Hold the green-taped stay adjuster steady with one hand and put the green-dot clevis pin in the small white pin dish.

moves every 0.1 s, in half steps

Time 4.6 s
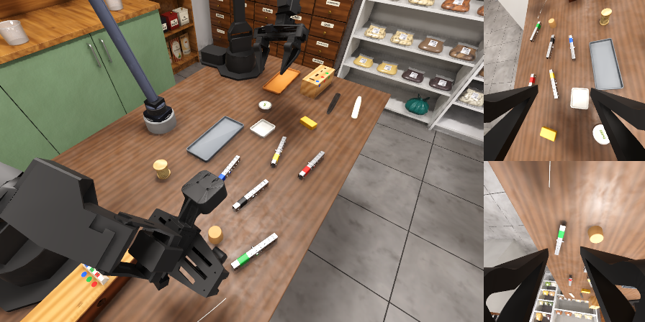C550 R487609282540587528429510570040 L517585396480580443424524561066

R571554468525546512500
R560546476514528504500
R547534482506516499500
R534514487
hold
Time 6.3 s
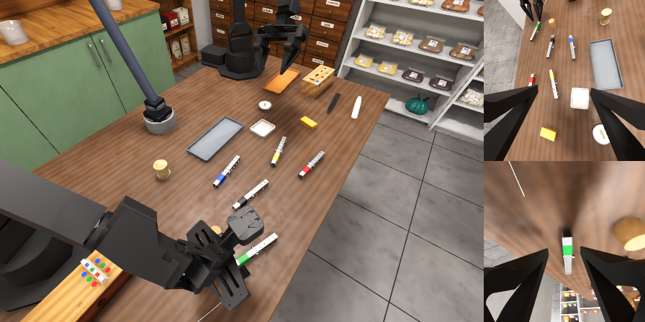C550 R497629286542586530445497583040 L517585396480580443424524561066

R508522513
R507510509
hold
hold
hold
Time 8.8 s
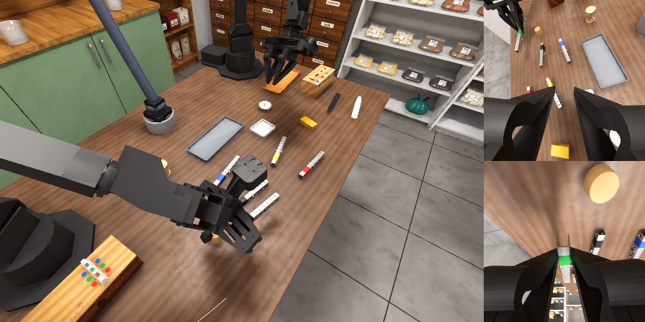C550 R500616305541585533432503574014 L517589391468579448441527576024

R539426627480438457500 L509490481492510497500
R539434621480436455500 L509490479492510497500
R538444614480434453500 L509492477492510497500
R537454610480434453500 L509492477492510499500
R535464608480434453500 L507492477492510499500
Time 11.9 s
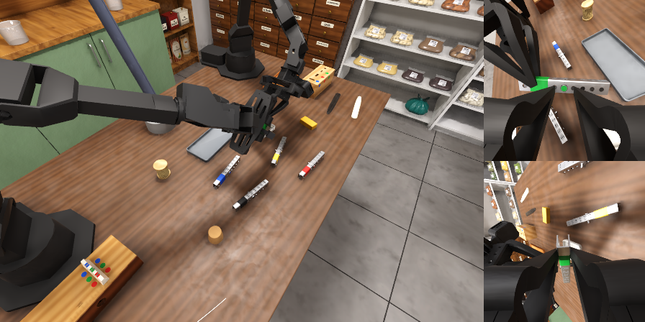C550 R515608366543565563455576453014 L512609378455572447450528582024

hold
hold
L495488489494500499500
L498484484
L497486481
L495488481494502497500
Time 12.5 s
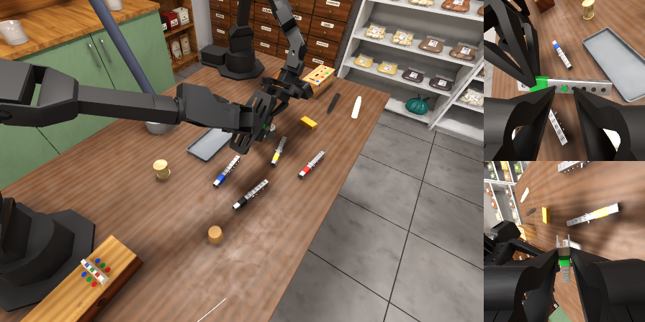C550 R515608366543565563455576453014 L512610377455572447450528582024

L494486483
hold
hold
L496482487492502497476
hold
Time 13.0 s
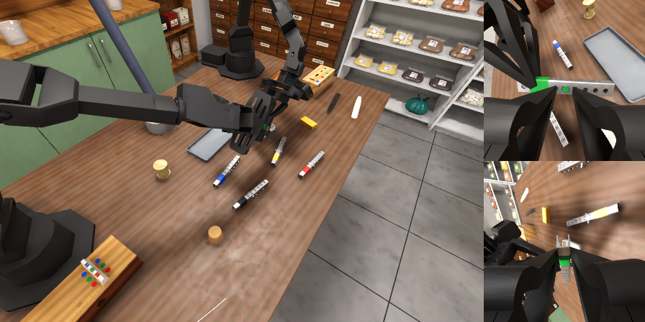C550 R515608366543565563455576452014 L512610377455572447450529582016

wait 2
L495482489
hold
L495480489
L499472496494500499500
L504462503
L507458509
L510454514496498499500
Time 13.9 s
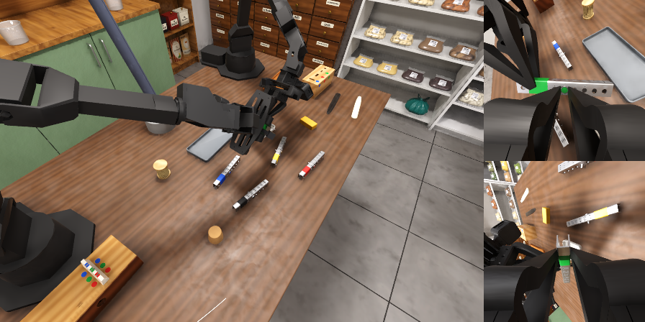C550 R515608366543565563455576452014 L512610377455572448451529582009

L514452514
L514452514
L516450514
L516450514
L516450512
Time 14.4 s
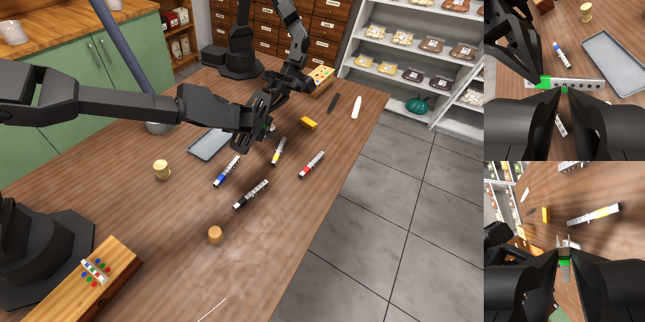C550 R515608366543565563455576453014 L513606380455572448450528582009

L517452510492498499500
L513456506
hold
hold
hold
L509472507494500497500
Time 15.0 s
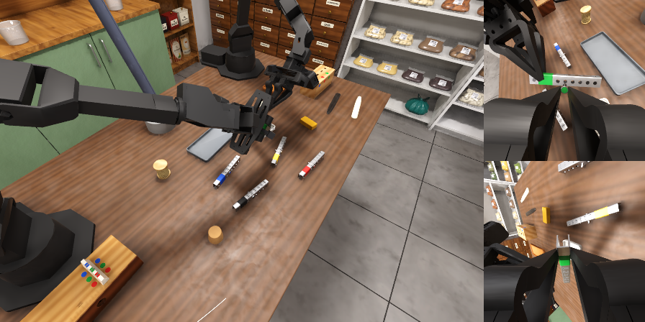C550 R515608366543565563455576453014 L515603381455572447450528582009

L516478516495498493500
L520496533502498488500
L520518545507496481500
L510542546514494474500
L500558540516492472500
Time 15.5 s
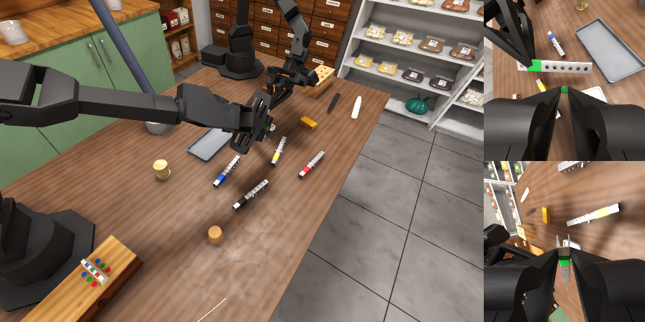C550 R515608366543565563455576453014 L518608388461578451451527583009

L490562527514496476500
L486554514509500481500
L491540505504500488500
L496530501
L498516500501498496500
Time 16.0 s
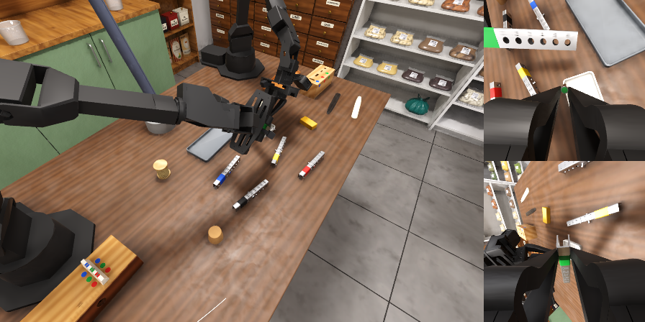C550 R515608366543565563455576453014 L517620392471586457452526584009

hold
hold
hold
L496494501
L495496507
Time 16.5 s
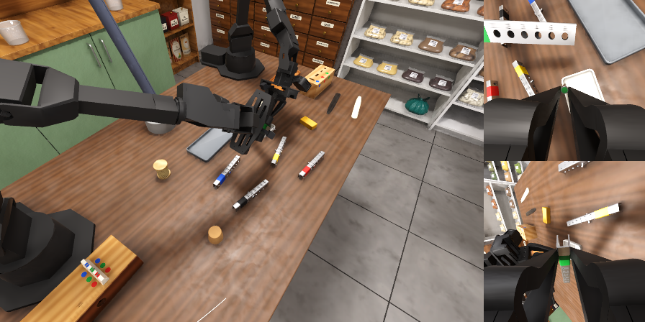C550 R515608366543565563455576453014 L517622392472586457452526584009

L494500517
L495504522
L499510522
L503514519494498499500
L506516513
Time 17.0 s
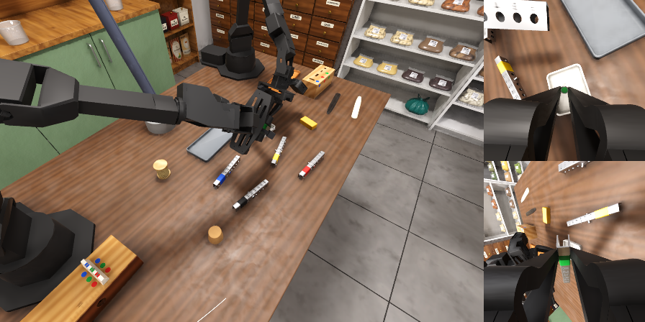C550 R515608366543565563455576453014 L515627396471587459453525585009

L507516507
L506512501
L506510499
L506504499
hold
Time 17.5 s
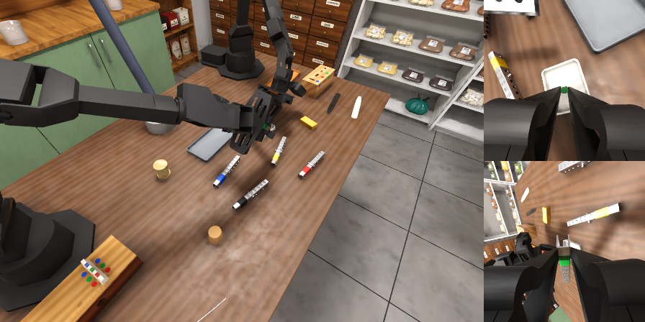C550 R515608367543565563455576453014 L516630397472586457452526584009

hold
hold
L506496499498498498515
hold
L504496499
hold
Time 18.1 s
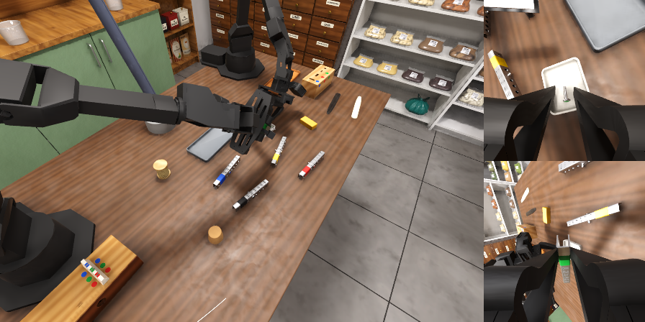C550 R515608367543565563455576453014 L516630397473586457452526584024

L502492498
L504484503
L505470511
R506472499504504499500 L504442527
R504472488508512503500 L504410543
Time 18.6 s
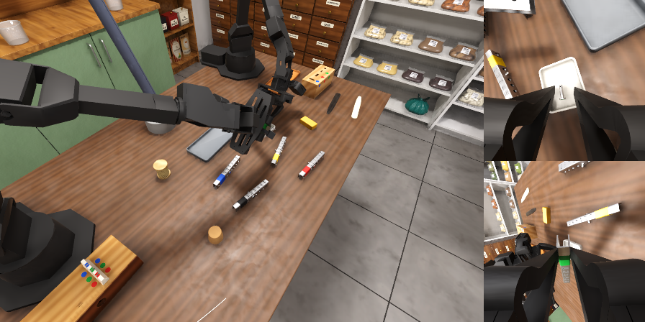C550 R515608367543565563455576453014 L516629399472587458452525584024

R498472469510524514500 L499388566
R494470445513538524500 L490380587
R492462416516554533500 L479384604
R492456396519564537500 L474392611
R488458383521570539500 L475408604
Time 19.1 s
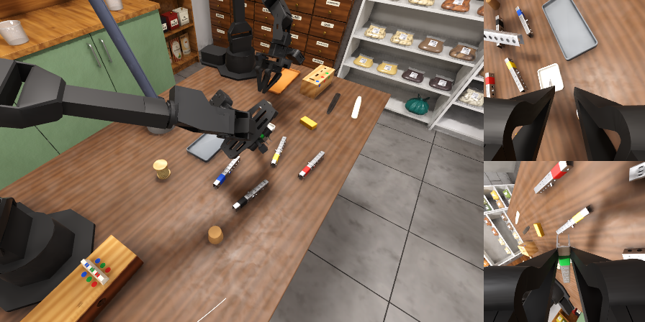C550 R513609357544570556428565475014 L513609416472586457452526584024

R485462379521572539500 L479424588
R479468378521574539500 L485444566
R475474379523574540500 L487460547
R475480379523572538500 L492476527
R477486380523572536500
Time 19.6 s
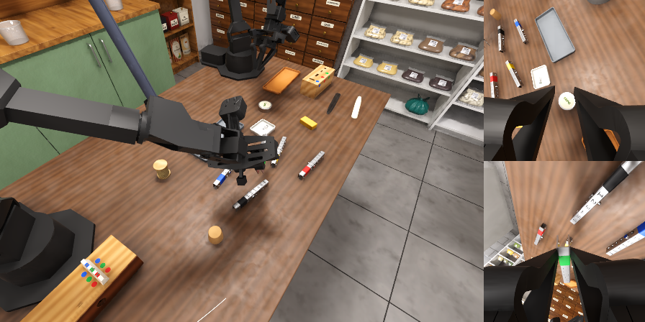C550 R508609333545578543411537526014 L509599429472586457452526584024

R479492378524572534500
R477496376524572532500
R474504371522570529500
R470514367520566527500
R472526369517554521500
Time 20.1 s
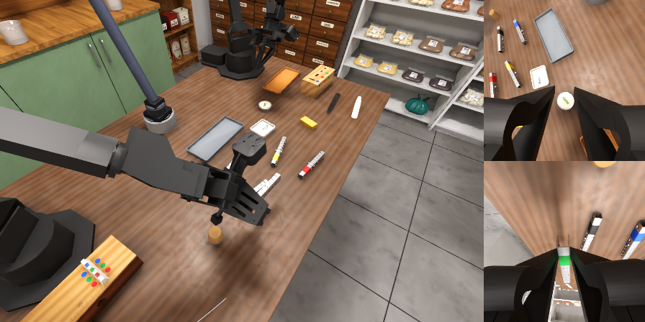C550 R503615309542584534430507571014 L509598429472586458452526584024

R475538377514542514500
R478548398509528507500
R483562421506516503500
R489564448
R496558469
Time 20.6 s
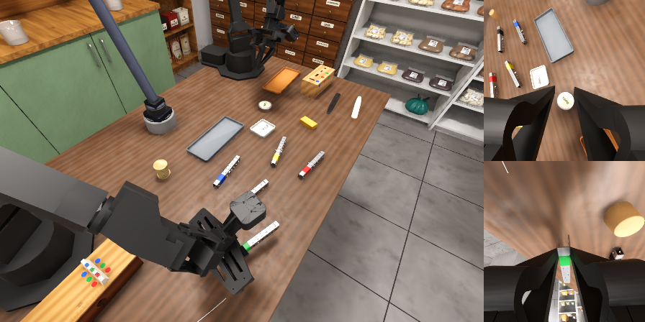C550 R498626289542585531444498583014 L509598429472586458452526584024

R500542484
R503528492
R505512495
hold
hold
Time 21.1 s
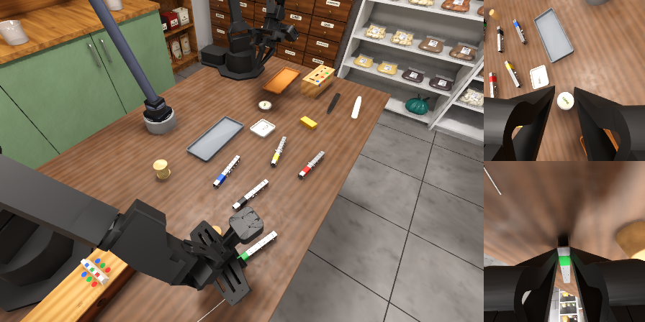C550 R498633288542585531444497583014 L509598429472586458452526584024

hold
R503498494500502498522
hold
hold
hold
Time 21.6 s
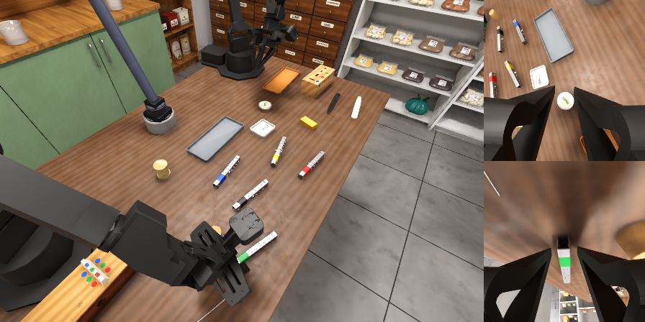C550 R498633288542585532444497583036 L509598429472586458452526584024

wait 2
R501488496
R497478493
R493458493
R487428492
R477398493
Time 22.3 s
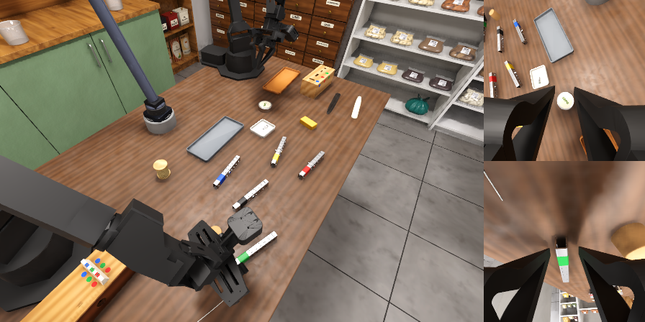C550 R496631287541585532445495583036 L509598430472586458452526584024

R460380494
R452382497
R449394501
R457416502
R469440504
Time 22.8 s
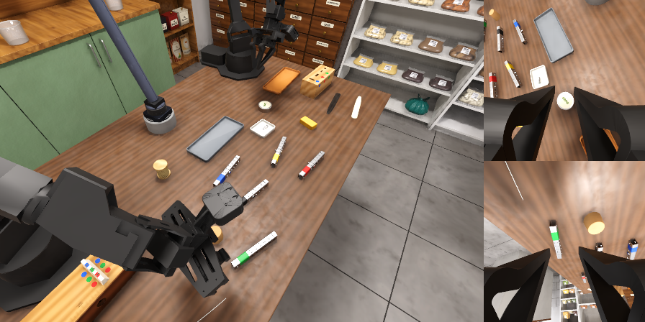C550 R488613288542585532445496583036 L509599430472586458452526584024

R480458501
R490472501
hold
hold
hold
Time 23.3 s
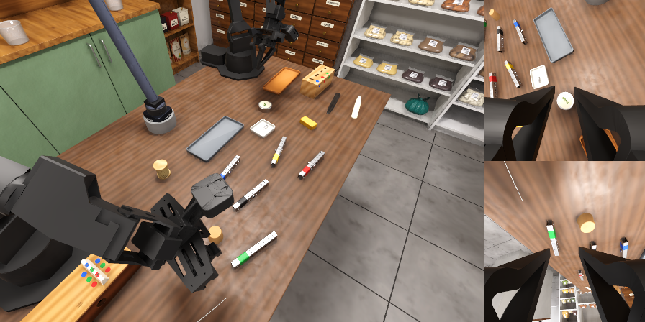C550 R485610288541585532445496583036 L509599430472586458452526584024

hold
hold
hold
hold
hold
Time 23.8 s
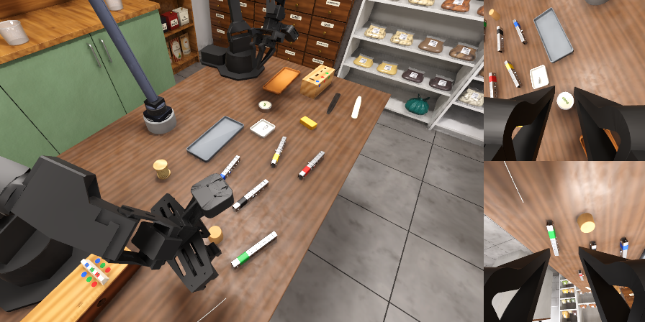C550 R485610288541585532445496583036 L509599430472586458452526584024

hold
hold
hold
hold
hold
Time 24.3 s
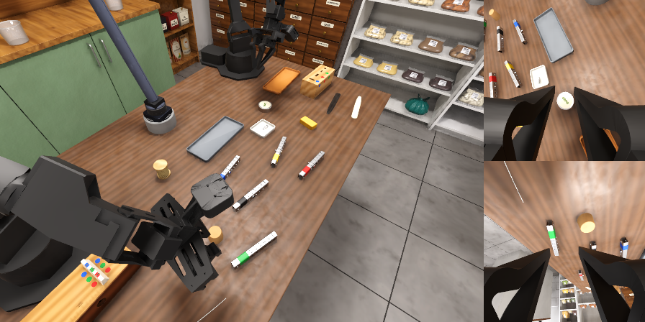C550 R485610288541585532445496583036 L509599430472586458452526584024

done
